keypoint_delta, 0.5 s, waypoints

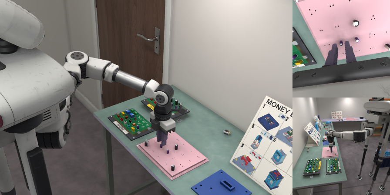R 70 906 1117, 0 100 0, 57 0 -82, 20. Base. Camera 953, 0 53 85, 100 -1 0

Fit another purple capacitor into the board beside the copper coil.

R500518500499500500500501501 B500500500
